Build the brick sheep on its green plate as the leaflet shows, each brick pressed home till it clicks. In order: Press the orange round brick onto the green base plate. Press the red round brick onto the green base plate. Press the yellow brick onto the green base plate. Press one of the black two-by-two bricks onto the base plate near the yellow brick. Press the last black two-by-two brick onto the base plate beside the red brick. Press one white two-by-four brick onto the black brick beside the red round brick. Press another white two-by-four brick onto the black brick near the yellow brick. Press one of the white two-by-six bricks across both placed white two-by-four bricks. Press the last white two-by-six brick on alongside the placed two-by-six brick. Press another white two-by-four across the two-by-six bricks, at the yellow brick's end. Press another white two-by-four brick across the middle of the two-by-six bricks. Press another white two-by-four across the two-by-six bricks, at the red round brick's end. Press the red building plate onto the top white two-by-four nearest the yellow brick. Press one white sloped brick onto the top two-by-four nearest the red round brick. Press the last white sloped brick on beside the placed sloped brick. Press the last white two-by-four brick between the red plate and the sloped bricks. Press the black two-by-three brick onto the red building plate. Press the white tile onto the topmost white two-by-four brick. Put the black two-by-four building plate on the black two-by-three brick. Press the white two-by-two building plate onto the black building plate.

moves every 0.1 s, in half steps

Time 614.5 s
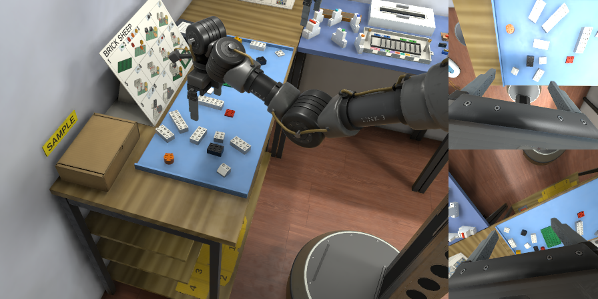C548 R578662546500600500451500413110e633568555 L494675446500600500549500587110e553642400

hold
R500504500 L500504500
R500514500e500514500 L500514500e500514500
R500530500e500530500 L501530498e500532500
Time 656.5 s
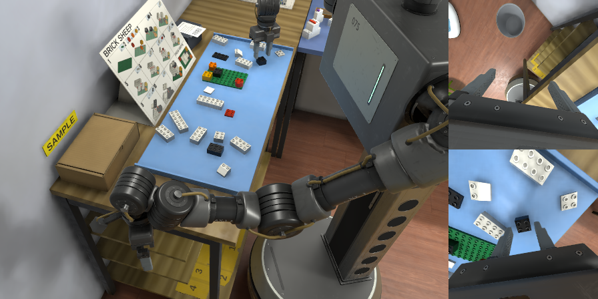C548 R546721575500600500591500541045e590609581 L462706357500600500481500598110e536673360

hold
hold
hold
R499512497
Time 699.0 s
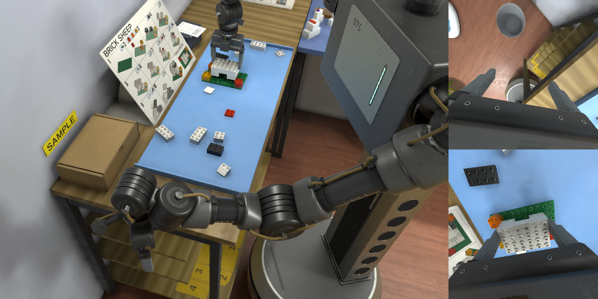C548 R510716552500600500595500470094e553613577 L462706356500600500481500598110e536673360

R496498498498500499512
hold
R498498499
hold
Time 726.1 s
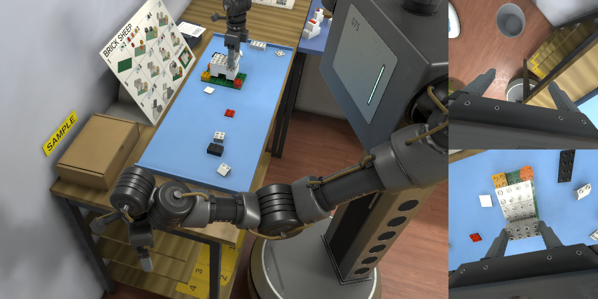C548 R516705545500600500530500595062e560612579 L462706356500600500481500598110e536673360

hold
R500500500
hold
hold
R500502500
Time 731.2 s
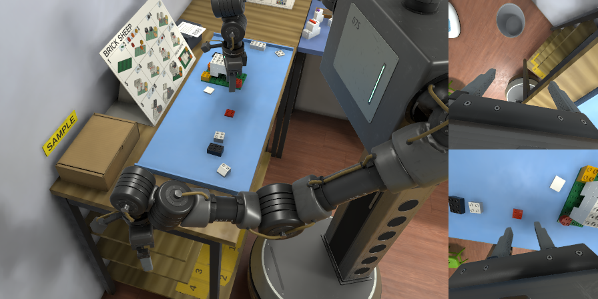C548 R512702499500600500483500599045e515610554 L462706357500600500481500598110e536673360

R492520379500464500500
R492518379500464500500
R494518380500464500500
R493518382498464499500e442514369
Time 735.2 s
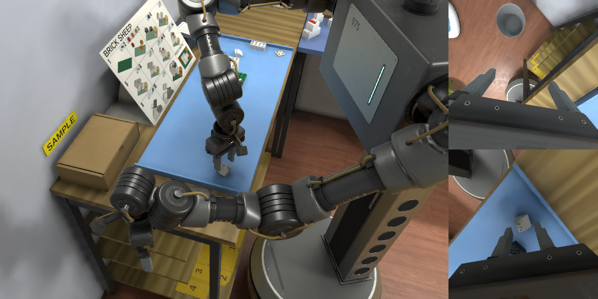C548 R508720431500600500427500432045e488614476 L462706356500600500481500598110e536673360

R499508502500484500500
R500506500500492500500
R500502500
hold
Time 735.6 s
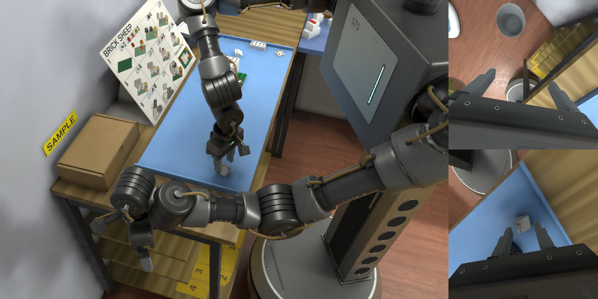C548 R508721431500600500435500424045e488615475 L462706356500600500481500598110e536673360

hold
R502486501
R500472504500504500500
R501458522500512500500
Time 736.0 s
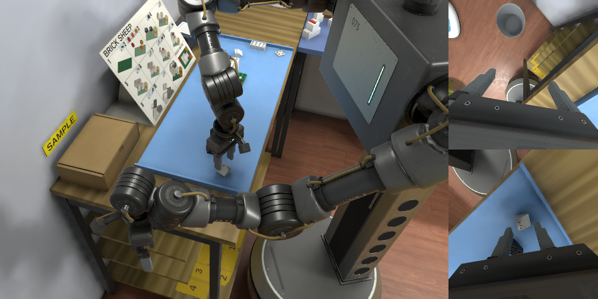C548 R508718432500600500434500425045e488613476 L462706356500600500481500598110e536673360

R504454544500522500500
R506468562500530500500
R506486576500536500500
R506498582501540498500
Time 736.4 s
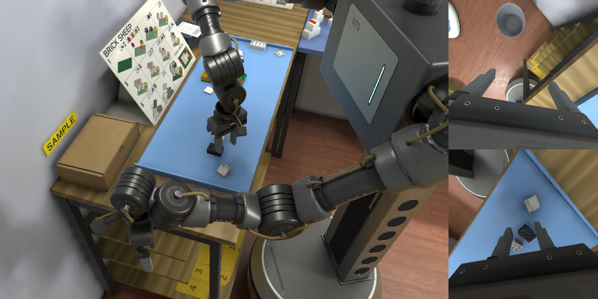C548 R509712444500600500419500441045e487608487 L462706356500600500481500598110e536673360

R504500581500540500500
R507502580500540500500
R507502580500540500500
R507502583501540498500e519512595
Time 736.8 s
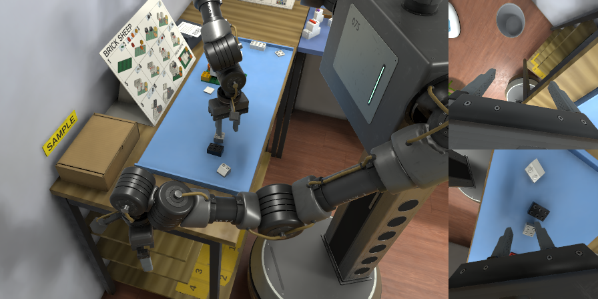C548 R510713460500600500406500465045e489609505 L462706356500600500481500598110e536673360

R506502582500540500500e526516600
R506502582500540500500e530512600
R507502580500538500500e536506594
R507502580503538499500e538508593
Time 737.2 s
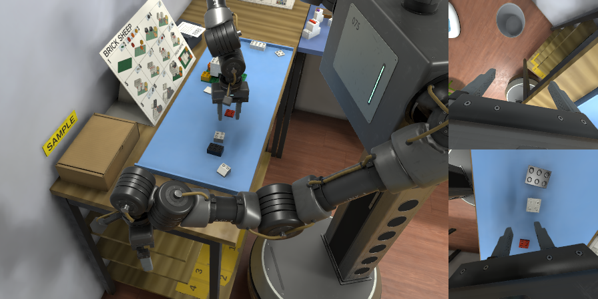C548 R512713476500600499400500491045e495611524 L462706357500600500481500598110e536673360

R507500580502540501500e550516596
R507502580500540500500e559516600
R507506579500538500500e560510590
R505524569500532500500e552512568
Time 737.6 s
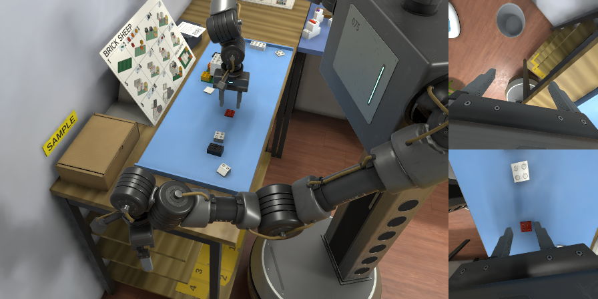C548 R513714492500600500402500518045e506614543 L462706357500600500481500598110e536673360

R503540550502524501500e536522546
R501540527500514500500
R500530509
R499516502
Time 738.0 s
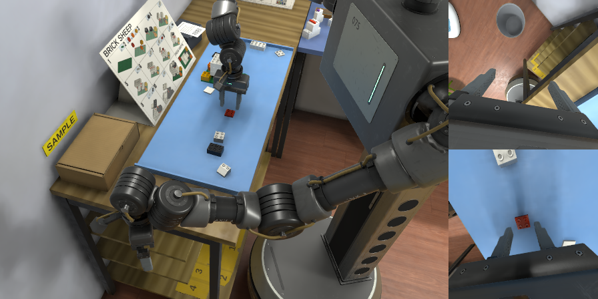C548 R513721497500600500404500527045e511618549 L462706357500600500481500598110e536673360

hold
hold
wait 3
R499500497
hold
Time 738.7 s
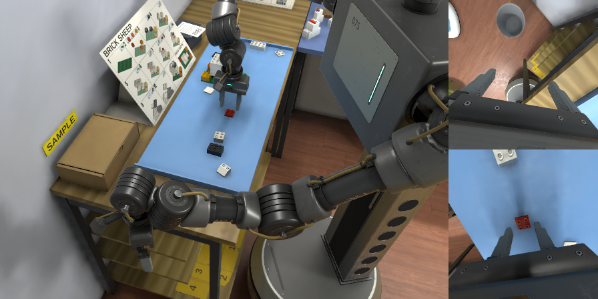C548 R513721497500600500404500527045e511619549 L462706356500600500481500598110e536673360

hold
hold
R503508499
R503516499
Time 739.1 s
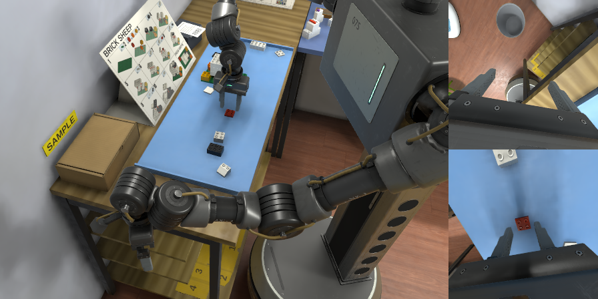C548 R513722497500600500404500526045e511619549 L462706356500600500481500598110e536673360

R501526498
R501528498
R501524498
R500518500
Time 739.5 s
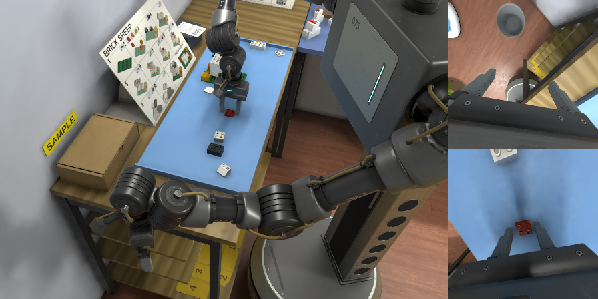C548 R513727496500600500404500526045e511623548 L462706356500600500481500598110e536673360

hold
R500504500
hold
R500500500500502500460
R500500500500502500460
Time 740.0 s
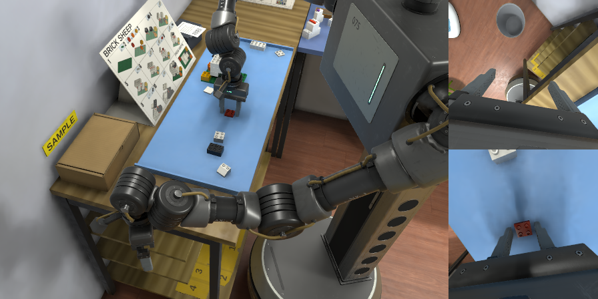C548 R513728497500600500404500527045e511623548 L462706356500600500481500598110e536673360

R500500500500500500460
R500500500500500500460
R500500500500500500469
hold
R502492501
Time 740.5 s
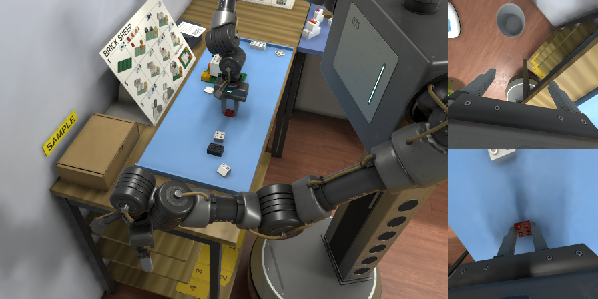C548 R513728497500600500404500527031e511623548 L462706356500600500481500598110e536673360

R502478501
R499462506500510500500
R497450516500522500500
R494450528500532500500
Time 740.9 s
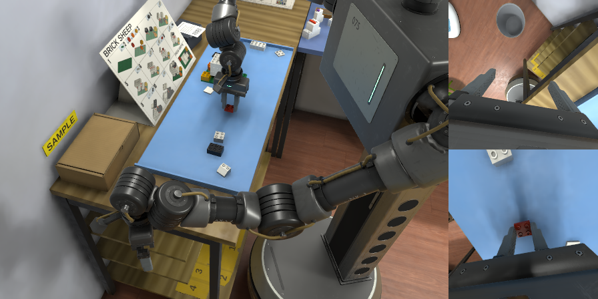C548 R513722498500600499406500533031e512619550 L462706356500600500481500598110e536673360

R491458538500538500500
R490470544503540499500e530470536
R490476546501540498500e535476534
R490480546500540500500e538478536
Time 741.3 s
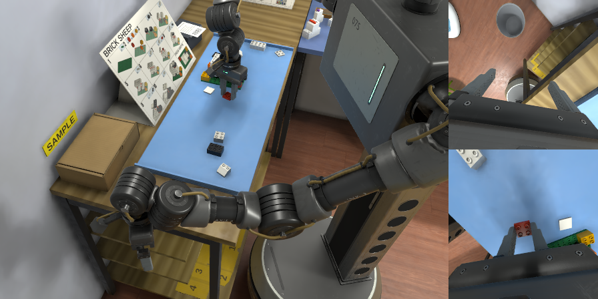C548 R511715506500600500418500557031e519614557 L462706357500600500481500598110e536673360

R489480548500540500500e544484538
R489480548502540501500
R489480548502540501500
R487478547500540500500
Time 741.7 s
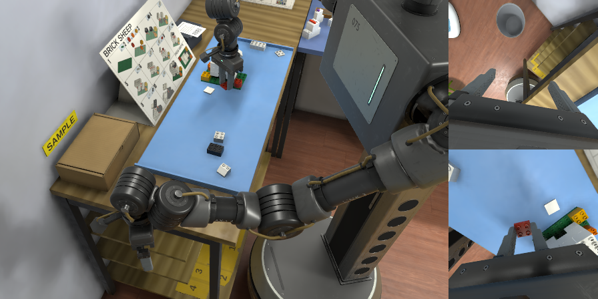C548 R509711515500600500436500577031e528611564 L462706357500600500481500598110e536673360

R489478548500540500500
R490480546500538500500
R490480546500538500500
R490480546500540500500
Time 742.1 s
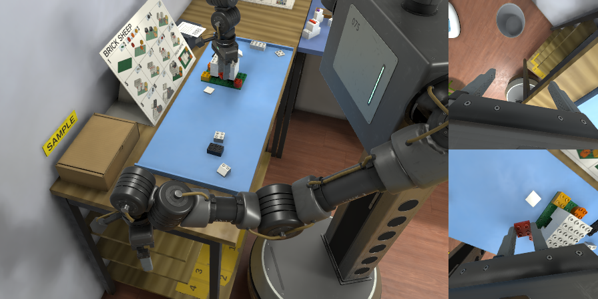C548 R507707525500600499459501591031e536610570 L462706357500600500481500598110e536673360

R489480548502540501500
R489480548501540498500
R489480548501540498500
R488482545500540500500
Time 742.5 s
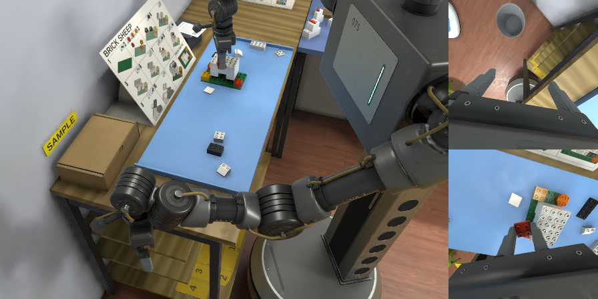C548 R504703534500600499486501599031e543609573 L462706357500600500481500598110e536673360

R490482546502538501500
R489482548502540501500
R488482550500540500500
R490496546500538500500
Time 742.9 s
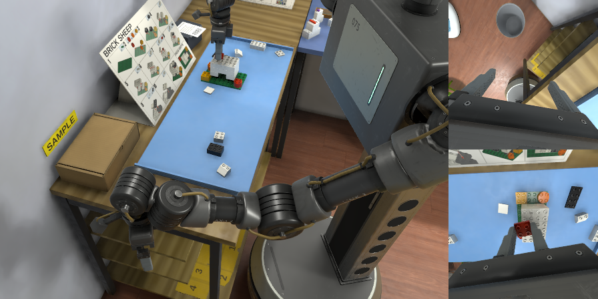C548 R502700542500600500510500599031e548610575 L462706357500600500481500598110e536673360

R491516542500532500500
R493530530502522501500
R497530516
R498522504
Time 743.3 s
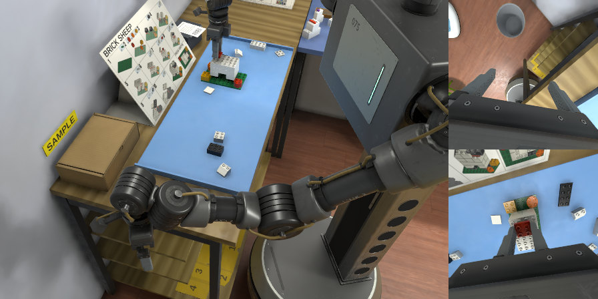C548 R501704550500600500530500596031e549610576 L462706357500600500481500598110e536673360

R500510500500500500500
hold
hold
R501500498502500510500
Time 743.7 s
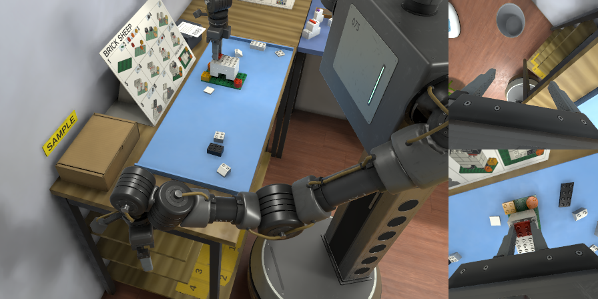C548 R501705550500600500530500595031e549611576 L462706356500600500481500598110e536673360

R498500499503502517500
R501498498505502522500
R500498500506502520500
R502502501504500515500
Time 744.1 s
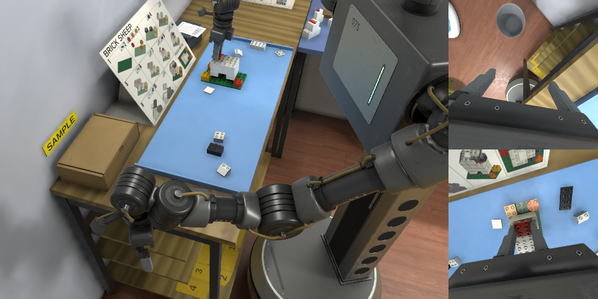C548 R500705550487599503531501595031e556612578 L462706357500600500481500598110e536673360

R500508500
R500510500
R498510499
hold
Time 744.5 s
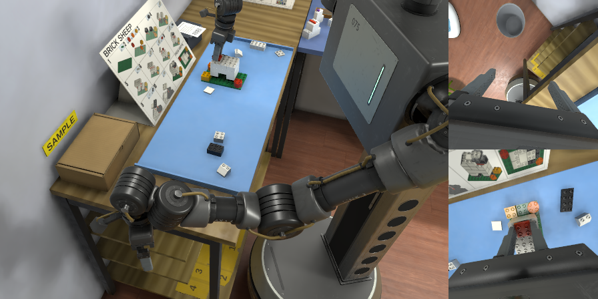C548 R500707550484599504530501595031e557612578 L462706357500600500481500598110e536673360

hold
hold
R501506498
R500512500
R500520500
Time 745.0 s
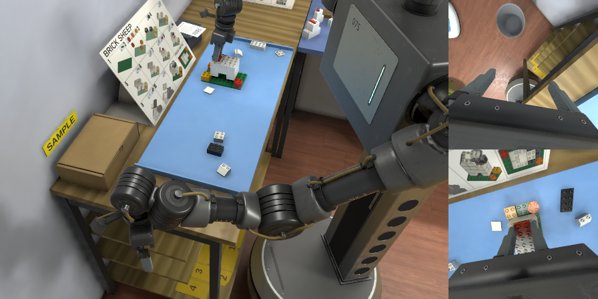C548 R500707550484599505530500595031e556612578 L462706356500600500481500598110e536673360

R500528500
hold
hold
hold
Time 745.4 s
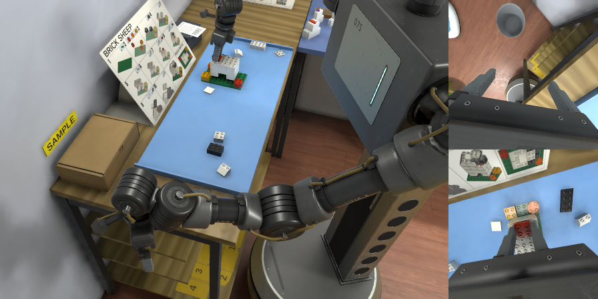C548 R500707550484599505531500595031e556612578 L463706356500600500481500598110e536673360

R500518500
R500508500
R500502500
R500500500498500499512
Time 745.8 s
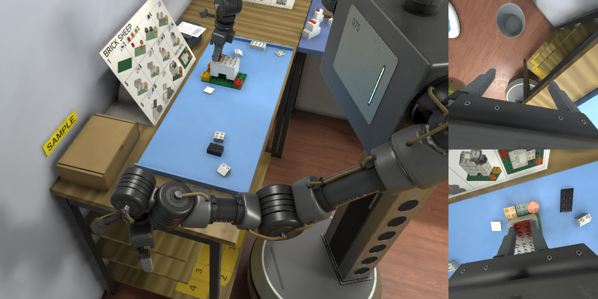C548 R500707550485599505531500595031e556612578 L462707356500600500481500598110e536673360

R501498498
hold
hold
R500498500498500499500
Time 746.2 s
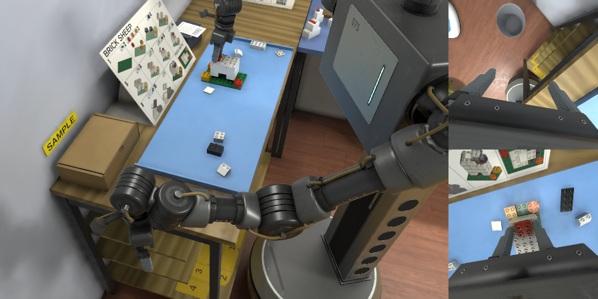C548 R500707550485599504531500595043e556612578 L462706356500600500481500598110e536673360

R502494501497500492500
R504488500495500482500
R506486496495500478500
R504486497494500480500
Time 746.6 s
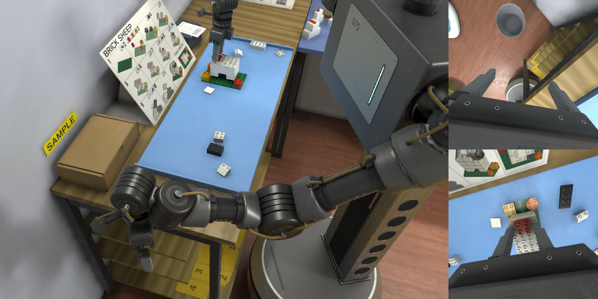C548 R501705550492600502531501595043e553611577 L462706357500600500481500598110e536673360

R499490497497500488500
R496494500
hold
hold
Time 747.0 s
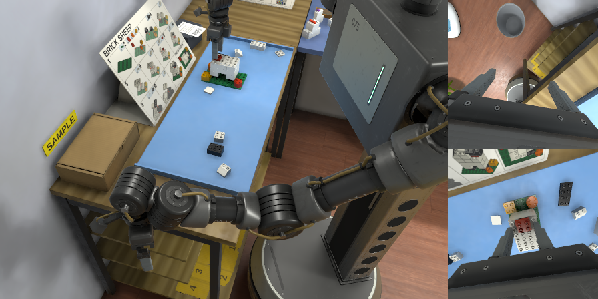C548 R501704550500600500531500595043e550611576 L462706357500600500481500598110e536673360

hold
R500500500500500500460
R500500500500500500460
R500500500500500500460
R501500498500500500470
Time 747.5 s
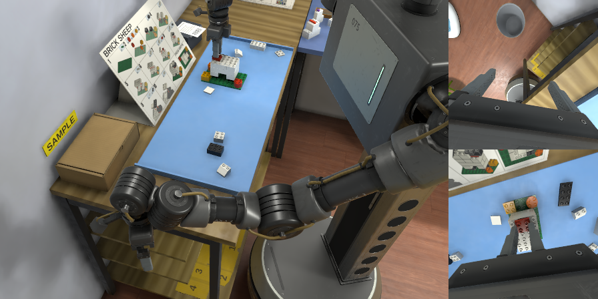C548 R501704550500600500531500595015e550611576 L462706357500600500481500598110e536673360

hold
hold
R500502500
R500508500
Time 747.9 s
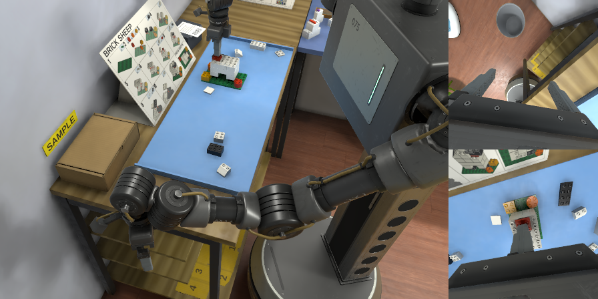C548 R501704550500600500531500595000e550611576 L462706356500600500481500598110e536673360

R500514500e492496498
R500516500
R502518501
R504524500
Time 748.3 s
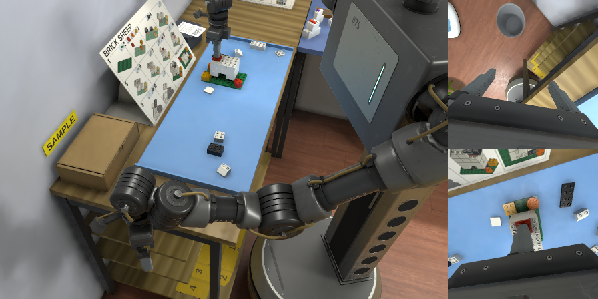C548 R500706550499600500531500595000e549610575 L462706356500600500481500598110e536672360

R504526500
hold
hold
R504512500
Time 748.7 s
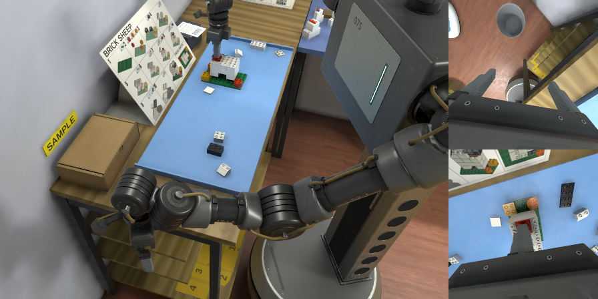C548 R500706550499600501531500595000e548610575 L463706356500600500481500598110e536672360

R504498500
R504484500
R503468495498502499500
R504458473500508500500
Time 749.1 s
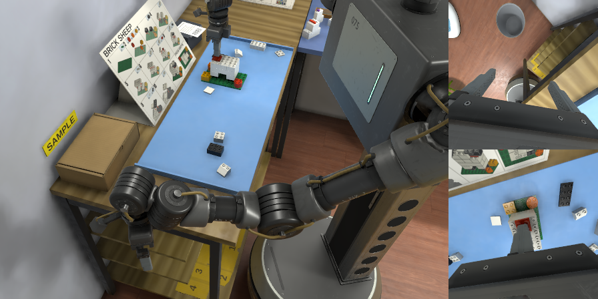C548 R500703550500600500531500595000e550610576 L462706357500600500481500598110e536673360

R504458449500516500500
R504476429500526500500
R505498418501534498540e452488480 Le500502500
R505512414501540498540e439488474
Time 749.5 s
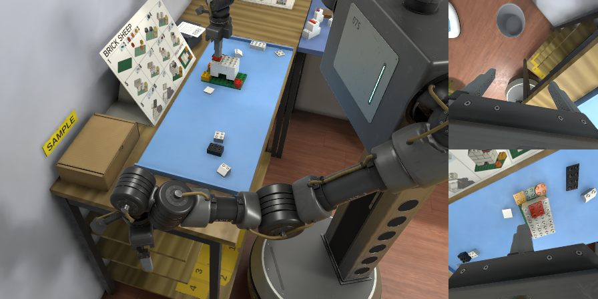C548 R502698537500600500546500589000e545608574 L462706356500600500481500598110e536673360

R505512414500542500540e437490468
R506512417500542500532e439494469
R508510417498540499500
R506510417498542499500
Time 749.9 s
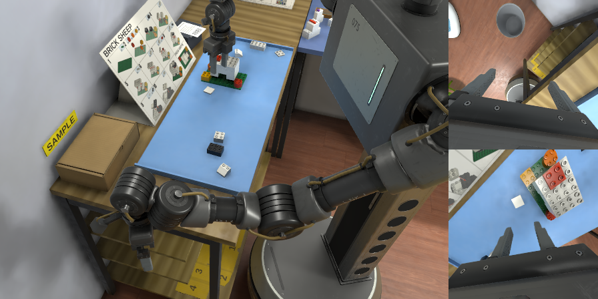C548 R503701521500600500569500573045e532607567 L462706356500600500481500598110e536673360

R503512418498542499500
R505512418500542500500
R506512417500542500500
R506510417500540500500e429504434
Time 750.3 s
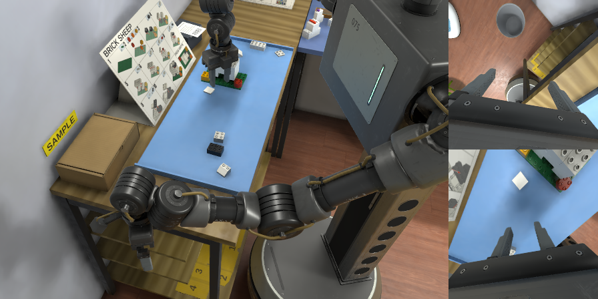C548 R503703505500600500586500551045e518608557 L462706357500600500481500598110e536673360

R506512417500540500500e430504428
R506512417500542500500e434506425
R506512417500542500500e441510424 Le500502500
R506510417499542502500e445510419 Le500504500
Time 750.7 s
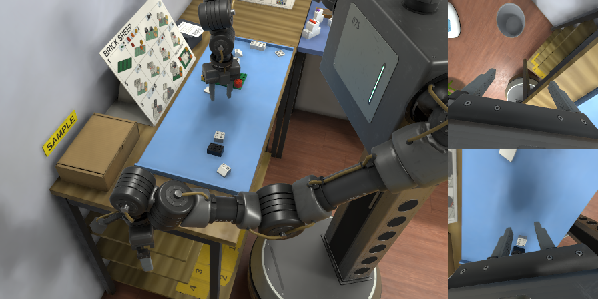C548 R504705490500600501596500528045e505609542 L462706356500600500481500598110e536673360

R506512417500542500500e447512415
R508512417498542499500e454510414
R506510417498542499500e459512417
R505510418500542500500
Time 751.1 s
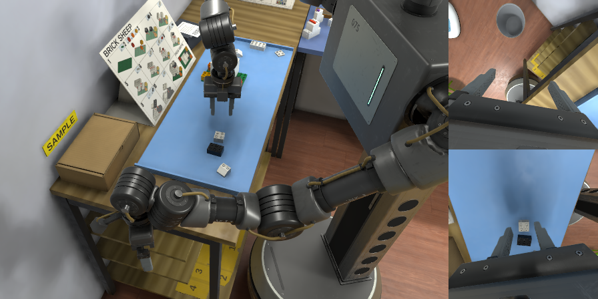C548 R506708472500600500600500496045e495611525 L462707356500600500481500598110e536674360

R504510416500540500500
R506512417500540500500
R505510418499540502500
R506512417499542502500
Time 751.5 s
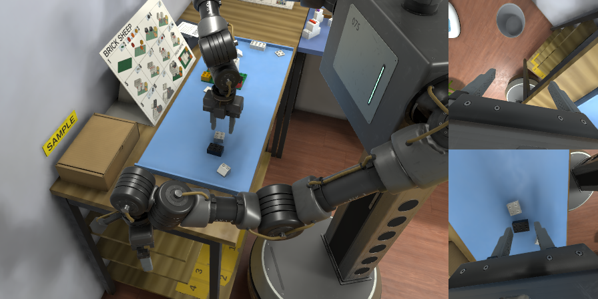C548 R506710455500600500595500469045e489615507 L462706356500600500481500598110e536673360

R508512417500542500500
R507512415500542500500e491514410
R505516414500538500500e496514410
R504532425500530500500
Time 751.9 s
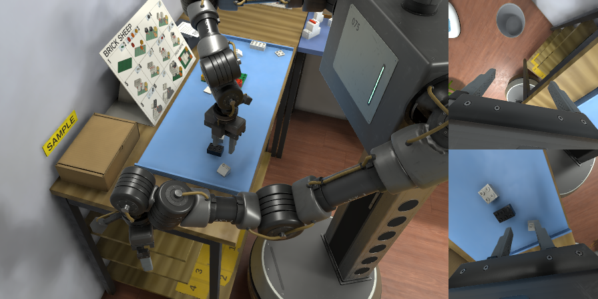C548 R508712438500600501583500444045e488618489 L462706357500600500481500598110e536673360

R504546444498520499500
R503544470497510501500
R501534489
hold
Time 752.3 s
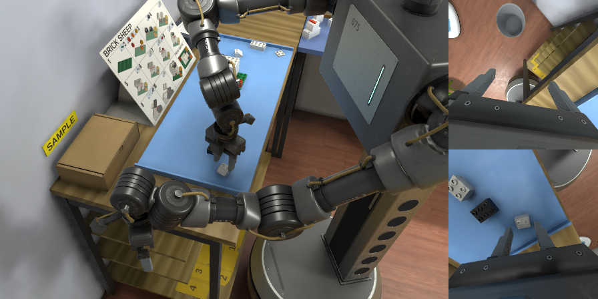C548 R508720431500600500577500436045e489625482 L462706356500600500481500598110e536673360

R500506500500500500500
R500500500
hold
hold
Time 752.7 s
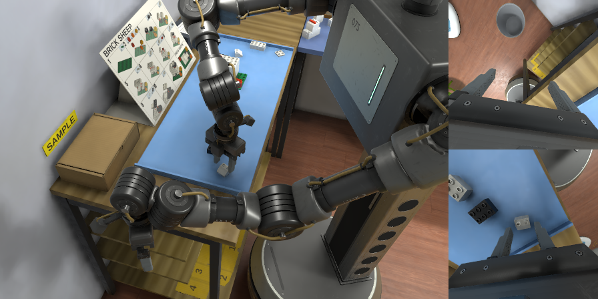C548 R508721431500600500577500436045e489626482 L462706356500600500481500598110e536673360

hold
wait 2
R501500503
hold
hold
